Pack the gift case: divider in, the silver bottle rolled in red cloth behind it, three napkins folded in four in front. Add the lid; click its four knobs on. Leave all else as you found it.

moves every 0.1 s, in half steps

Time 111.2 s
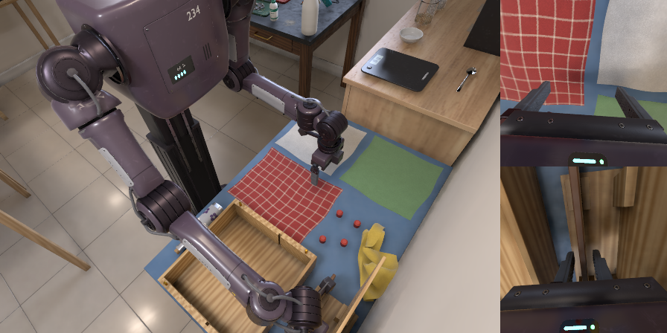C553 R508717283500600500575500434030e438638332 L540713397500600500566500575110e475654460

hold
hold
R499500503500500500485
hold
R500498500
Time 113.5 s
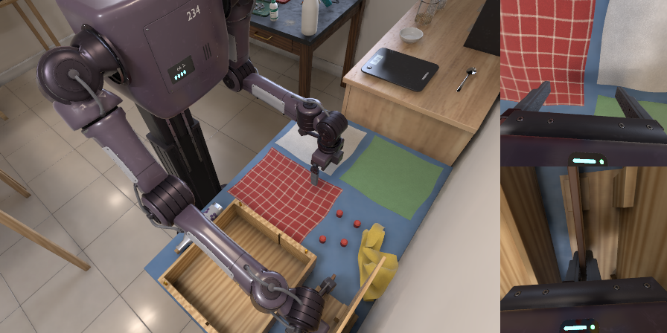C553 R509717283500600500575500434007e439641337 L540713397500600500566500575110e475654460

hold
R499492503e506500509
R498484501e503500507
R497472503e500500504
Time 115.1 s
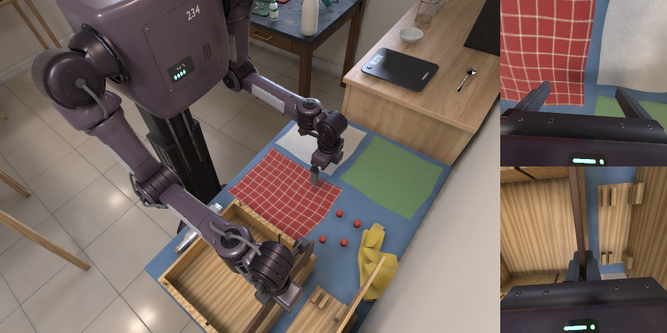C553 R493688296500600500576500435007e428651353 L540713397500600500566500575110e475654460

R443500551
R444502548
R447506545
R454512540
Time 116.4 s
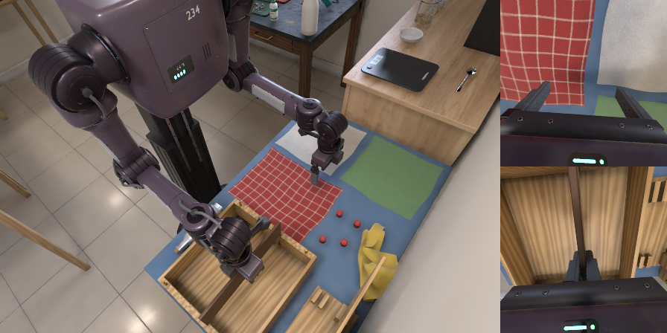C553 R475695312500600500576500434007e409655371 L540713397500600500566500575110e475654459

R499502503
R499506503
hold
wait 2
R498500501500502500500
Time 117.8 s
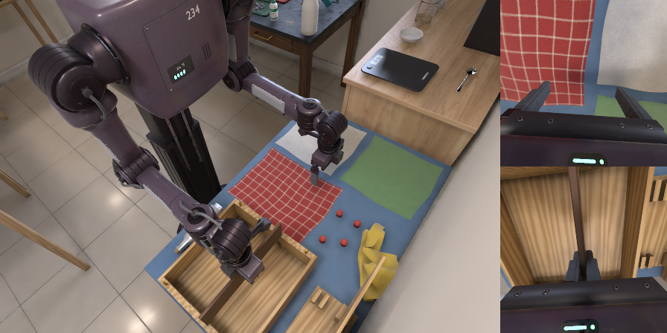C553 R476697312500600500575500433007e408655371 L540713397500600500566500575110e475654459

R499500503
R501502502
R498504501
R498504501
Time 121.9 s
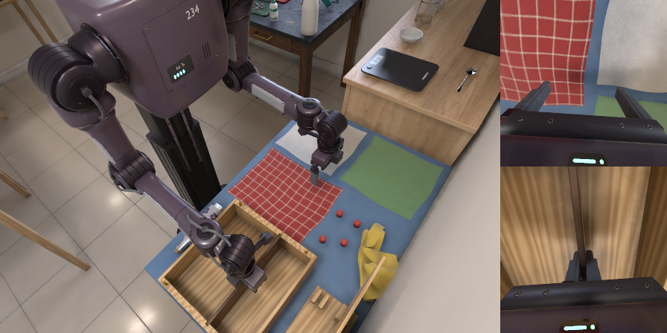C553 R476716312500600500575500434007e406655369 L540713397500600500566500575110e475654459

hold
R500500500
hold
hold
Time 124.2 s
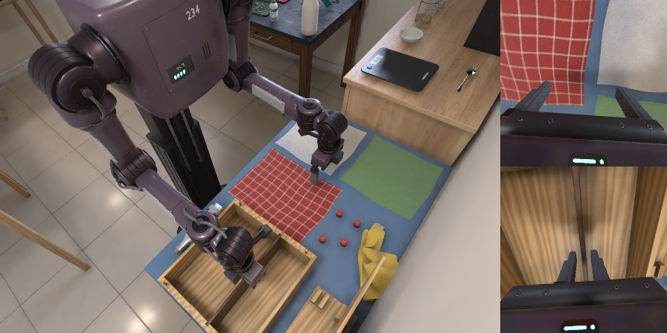C553 R476707312500600500575500434023e407655371 L540713397500600500566500575110e475654459

R477450529500500500516
R464472549
R452488563500500500504
R448496568
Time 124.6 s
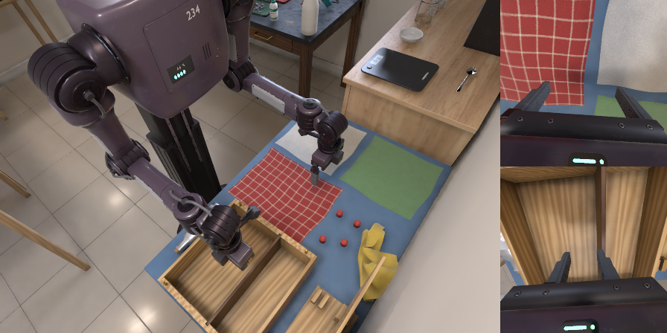C553 R468698322500600500575500434043e399653380 L540713397500600500566500575110e475654459

R447500571500500500504
R447502571
R447500571500500500504
R449500570
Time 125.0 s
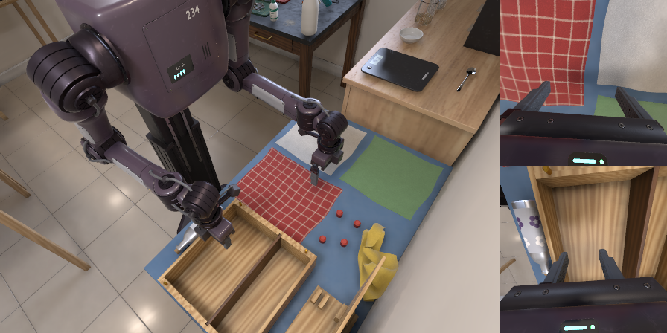C553 R458698336500600499575499434051e382647389 L540713397500600500566500575110e475654459

R447500571502500499504
R446500569
R450504568
R457516558
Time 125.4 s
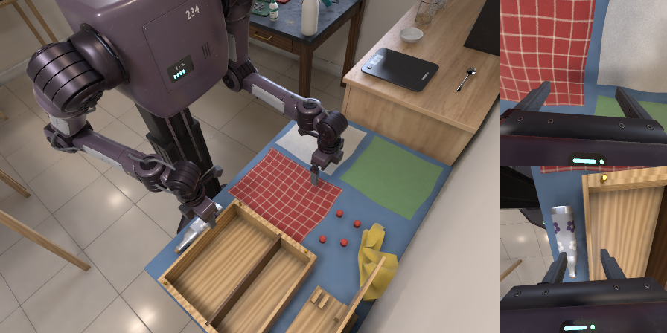C553 R445698353501600499575499434055e363635390 L540713397500600500566500575110e475654459

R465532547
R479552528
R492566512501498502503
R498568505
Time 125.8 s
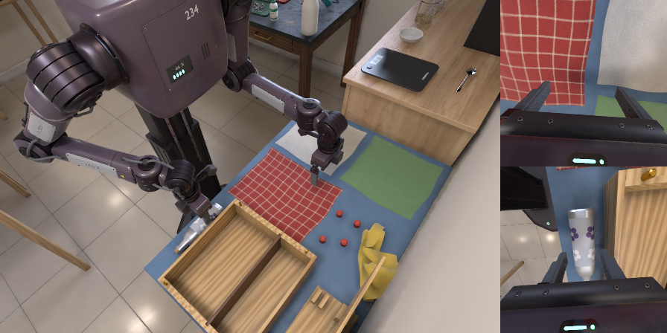C553 R440709359500600500575500434055e355632379 L540713397500600500566500575110e475654459

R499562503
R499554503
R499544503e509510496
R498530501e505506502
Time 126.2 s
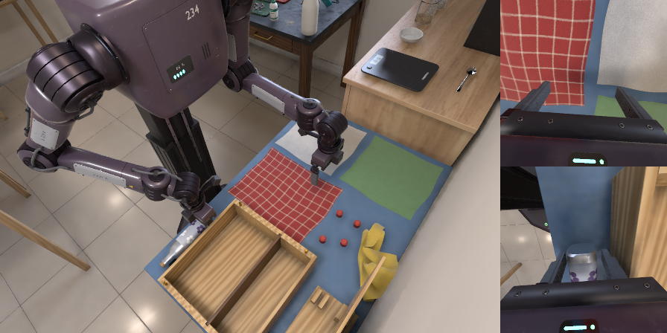C553 R440722360500600500576500435058e357634375 L540713397500600500566500575110e475654459

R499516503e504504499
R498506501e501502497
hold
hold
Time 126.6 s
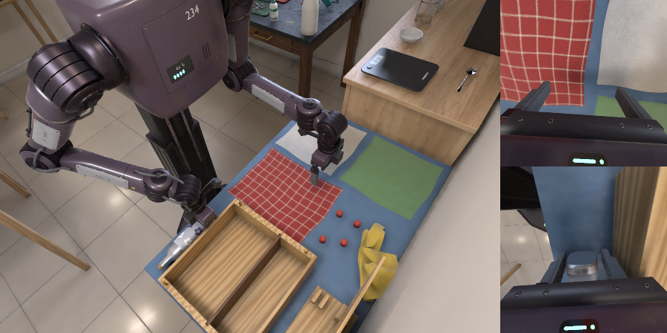C553 R440724360500600500576500435058e358635374 L540713397500600500566500575110e475654459

hold
R491500495
R484500487
R476498477
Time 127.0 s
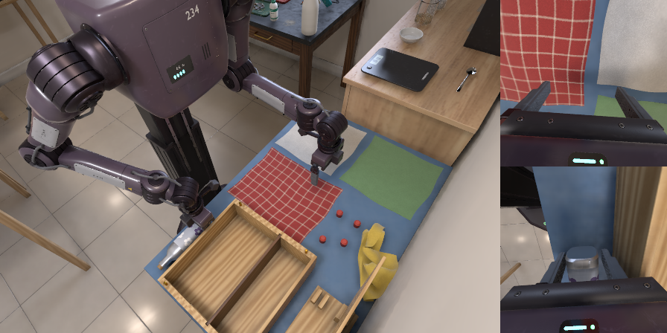C553 R438724357500600500576500435058e357634376 L540713397500600500566500575110e475654459

R468498470
R464500465
R466500464
R474500472
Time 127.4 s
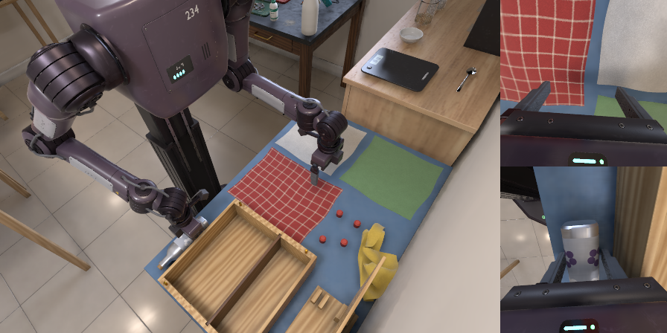C553 R430724350500600500576500435058e357632384 L540713397500600500566500575110e475654459

R482500481
R490500491
hold
hold
R500498500499500498477
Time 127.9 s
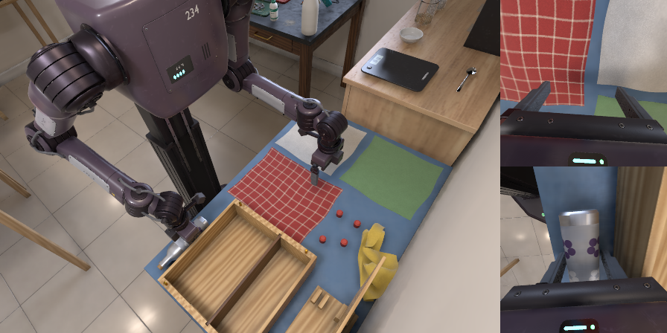C553 R429724348500600500576500435058e358632387 L540713397500600500566500575110e475654459

hold
hold
hold
hold
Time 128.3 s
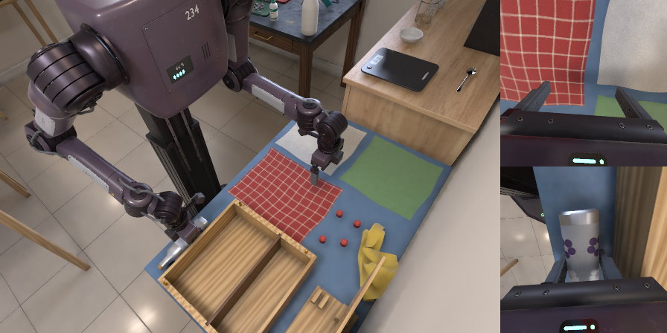C553 R429724348501600500576499435049e357632387 L540713397500600500566500575110e475654459

hold
hold
hold
R500486504 L497496510500504500496
R502470506 L495490519500512500486
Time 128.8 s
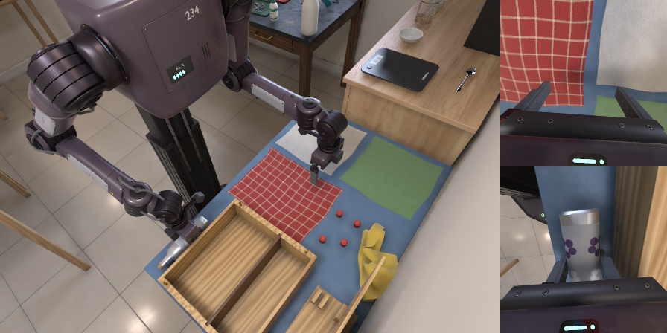C553 R429722348501600500576499435046e357631387 L540712398500600500568500573110e475654460

R503446507 L489484532500520500500
R503424507 L487480542500526500475
R504414509 L485478549500530500500
R509416511 L486480551500532500491
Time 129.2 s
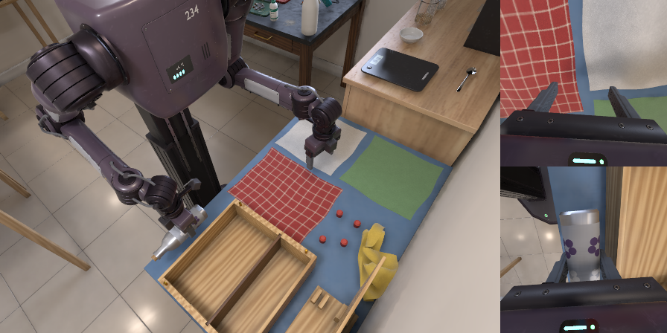C553 R430706349501600500576499435046e361629399 L537708407500600500582500557078e468653463

R522434517 L482484546500534500500
R538454524 L479488539500534500495
R556476531 L474492532500534500500
R568492540 L472496526500534500495
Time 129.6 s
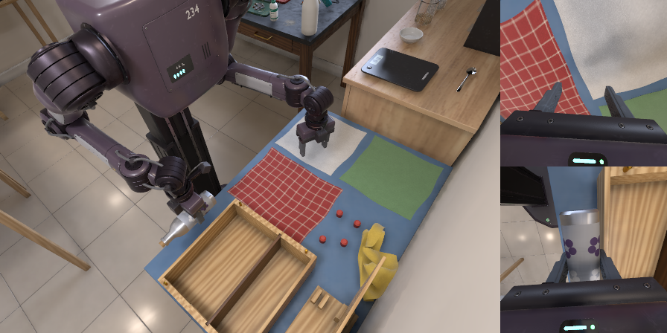C553 R440697356500600499576499434046e363631398 L532706416500600500594500534067e459650465

R569498543 L472500526500532500500
R573500546 L472500526500532500494
R575498547 L473500528500534500500
R573498546 L471500529500534500495
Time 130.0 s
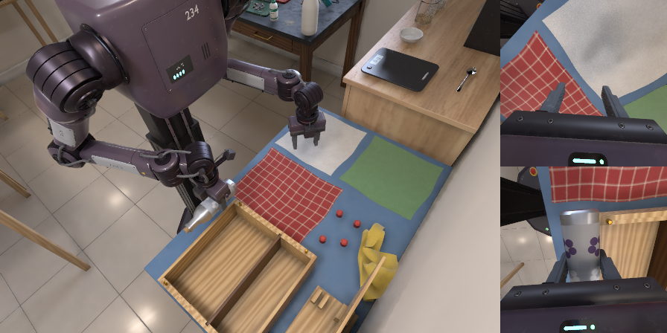C553 R457697365500600499576499435046e368642382 L526706421500600500600500508056e451646468

R573498546 L471500529500532500500
R573498546 L470500527500532500495
R572498544 L470500527500534500500e471476520
R572498544 L472498526500534500494e472474522
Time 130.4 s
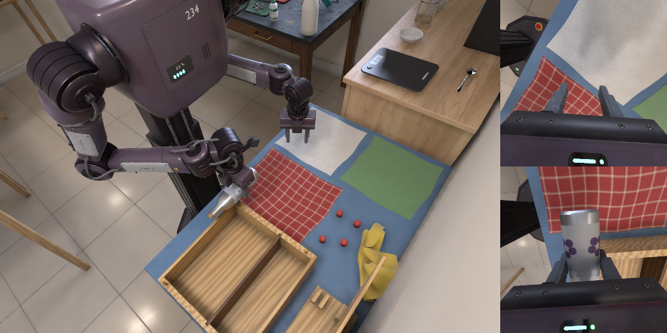C553 R473697375500600499576499435046e383650376 L520706427500600500598500482045e444641472

R572498544 L470500527500532500500
R574498544e573520479 L470500527500532500495
R572496544e572516475 L470500527500534500500
R569498543e573508483 L470498527500534500495
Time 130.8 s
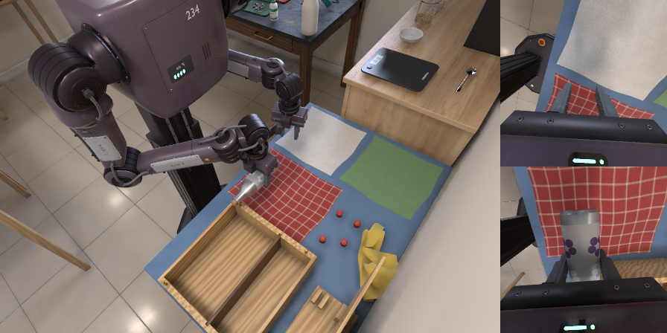C553 R490697385500600499576499435046e400654372 L514706433500600500590500457035e438636475

R568502541e572502497 L471500525500532500500
R563510539e568500503 L470500523500528500500
R551532535 L473502518500524500500
R537552528 L476504510500520500497
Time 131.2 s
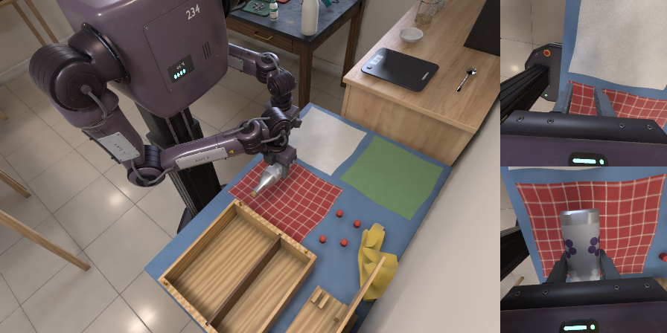C553 R502701392500600499576499435046e415654371 L509706438500600500581500441035e435630481

R525564520502502499500 L479504502500514500500
R515568516 L483502500500510500500
R506562510 L487502501500506500500
R501552502
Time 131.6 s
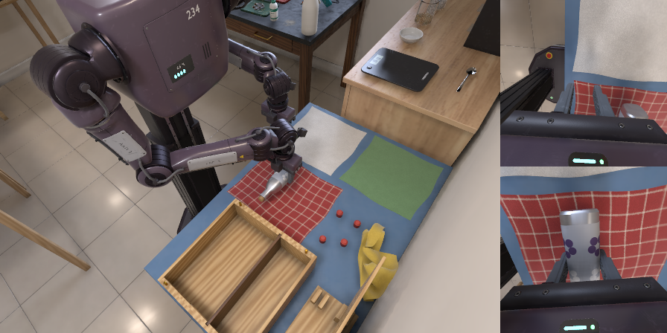C553 R507717396500600500575500434046e421654370 L505707438500600500575500434032e437628487

R497536499
R496520500
R497508499
hold
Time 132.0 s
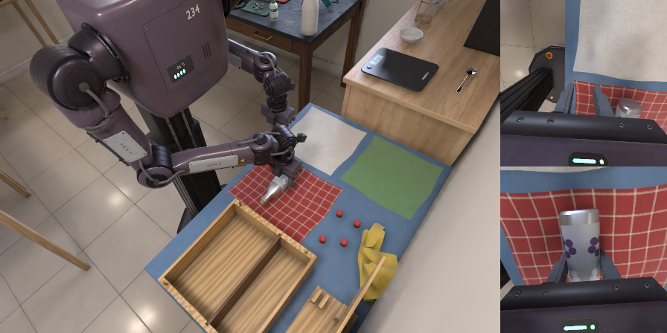C553 R507722396500600500575500434046e421654369 L505707438500600500575500434032e437628487

R498498501
L496498500
hold
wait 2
R496496500
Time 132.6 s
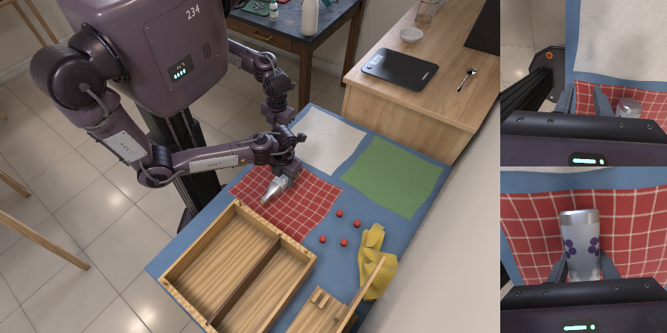C553 R507722396500600500575500434046e421654369 L505707438500600500575500434032e437627488

R495496498 L496498500
hold
hold
hold
R498500501
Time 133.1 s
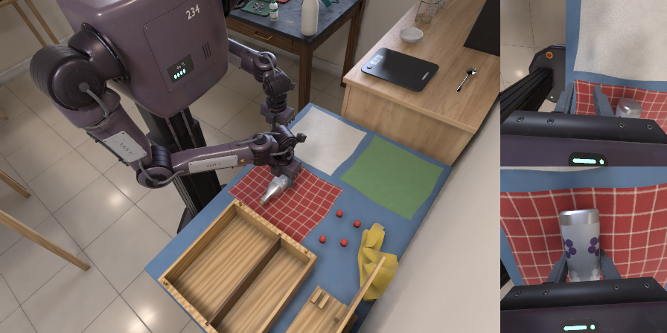C553 R507722396500600500575500434046e421654369 L505707438500600500575500434032e437627488

R498502501
R497504499
R497506499
R497506499
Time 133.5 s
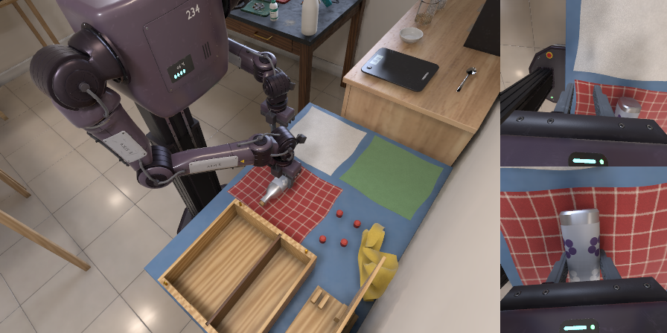C553 R507723396500600500575500434046e421654369 L505707438500600500575500434032e437627488

R498506501
R498506501
R497498499
hold
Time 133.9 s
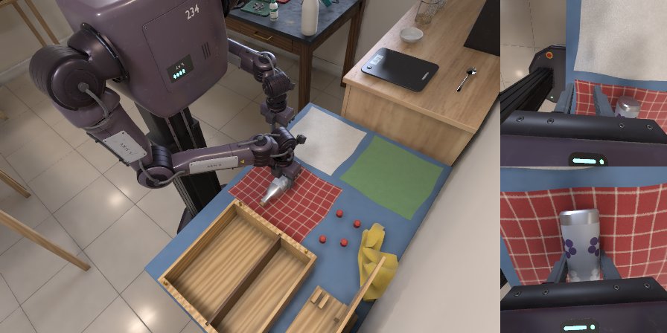C553 R507724396500600500575500434046e422653369 L505707438500600500575500434032e437627488

hold
R498498501
hold
hold
R497500499500500500511
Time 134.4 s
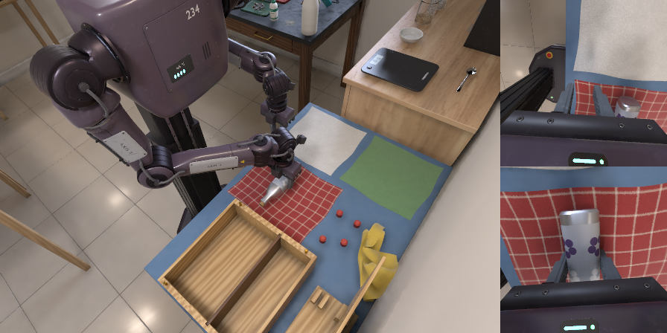C553 R507724396500600500575500434046e422654369 L505707438500600500575500434032e437627488

hold
R496500501
R496498501
hold
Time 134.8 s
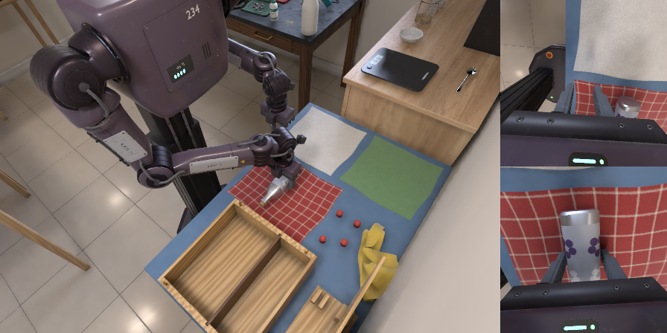C553 R507724396500600500575500434057e422654369 L505707438500600500575500434032e437627488

hold
hold
R497490499 L497500499
R497478499 L494504496
R496460500 L493510492
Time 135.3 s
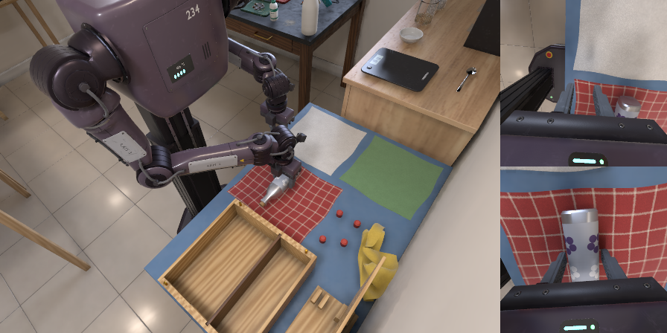C553 R506720396500600500575500434057e421654369 L504708437500600500575500434032e438627489

R491444499500500500495 L492516490
R476446499 L490518485
R457460496500500500487 L485516480
R438478495 L480514478
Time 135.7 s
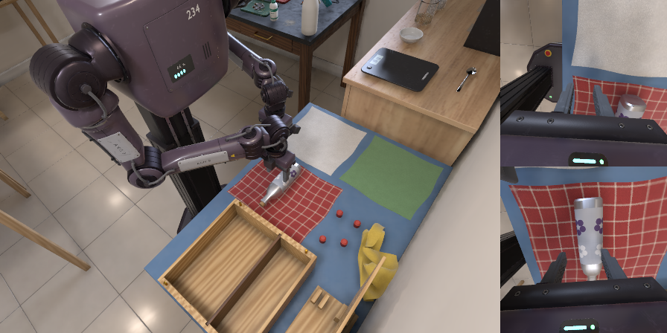C553 R500710395501600500575500434050e415654370 L502712434500600500575500434032e446628497

R423492492500500500480 L480514476
R418504494 L480514476
R418510499498500501495 L481514475
R420518504 L482516477
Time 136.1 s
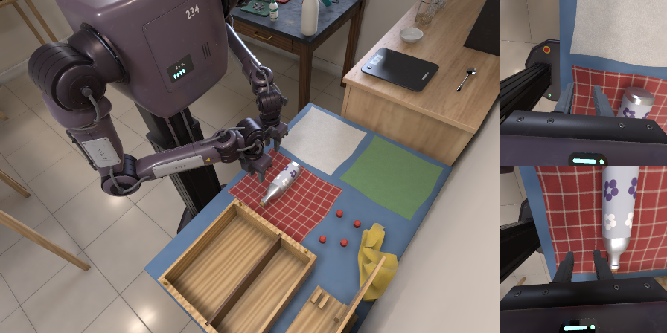C553 R482711395501600499575499434032e399654365 L498715428500600500575500434032e457629502

R422524505 L482516477500500500497
R436530507 L484518483
R450534505 L488524487
R471538503 L493526492500500500497
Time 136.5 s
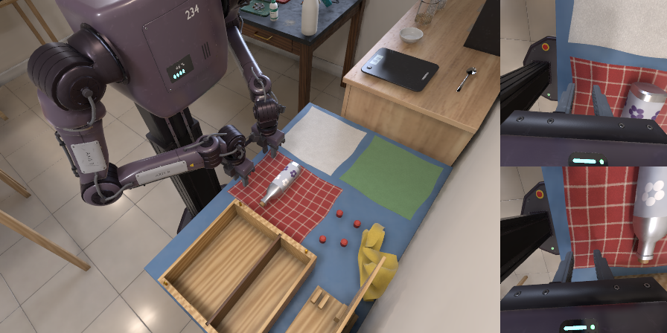C553 R469719396500600499575499434032e389652358 L495720425500600500575500434029e465632503

R489540500501500502497 L496528495
R496532501 L499522498
R499520503 L500514500
R498510501 L498506501
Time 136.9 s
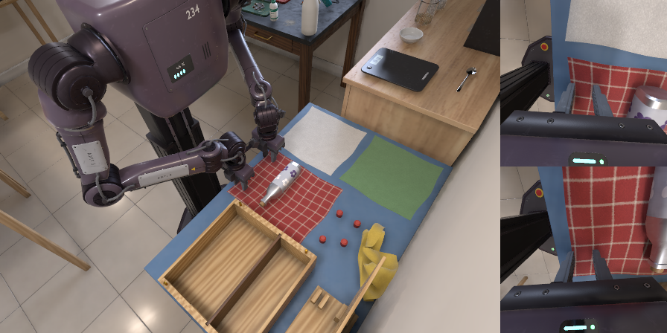C553 R469725396499600500575500434029e390652357 L495725425500600501575500434029e468634502

hold
hold
L498500501
hold
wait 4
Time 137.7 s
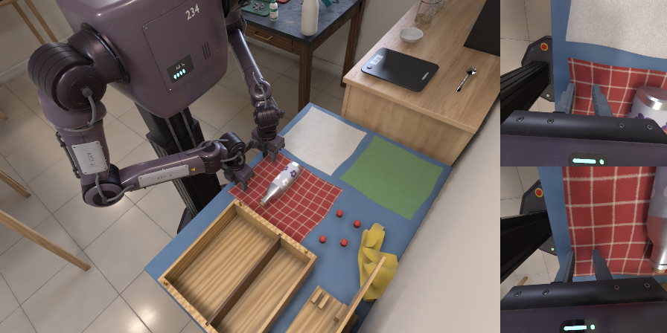C553 R469725396500600500575500434029e390652357 L495725425500600500575500434029e468634502

R499502498 L497502499
R500504500 L497504499
L500504500
R498502501 L498504501
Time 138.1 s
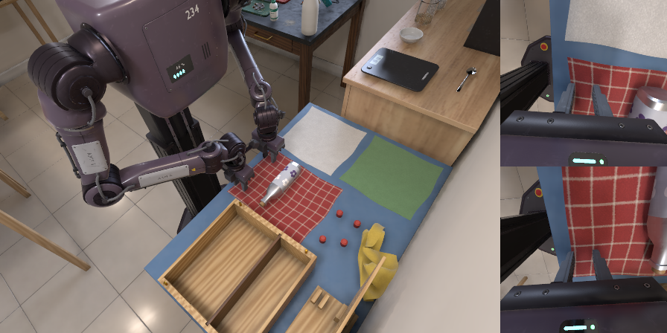C553 R469725396500600500575500434029e390652357 L495725424500600500575500434029e468634502

L498506501
R499502498499500498495 L500506500500500500495
R501504497
R503504497500500500490 L501504497500500500490
L503504497
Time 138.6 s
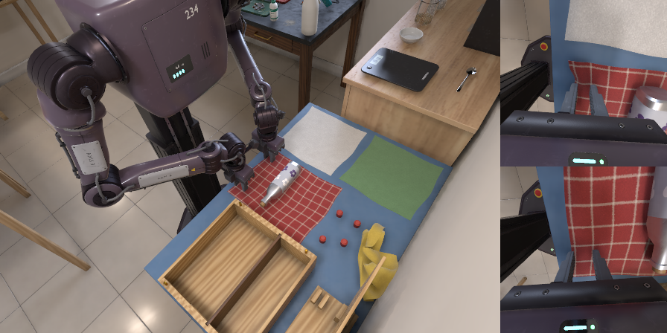C553 R469725396500600500575500434023e390652357 L495725424500600500575500434019e468634502

R504504494500500500490 L505504496500500500495
R504502494 L507504495
R502504495500500500496 L507504497499500498495
R504504494 L506504498
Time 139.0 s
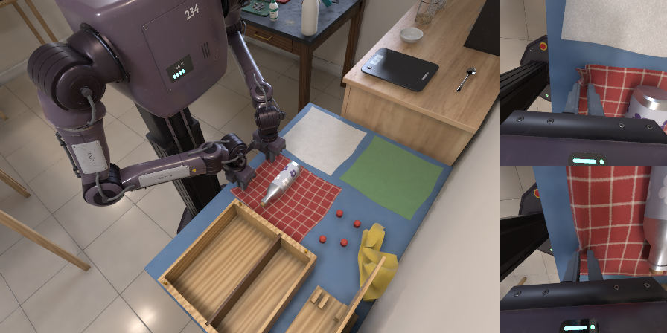C553 R470725395500600500575500434011e390652358 L496725423500600500575500434012e468635501

R503504492498500501496 L506504498500500500495
L507504497
R501504493 L507504497
R503504492 L507504497
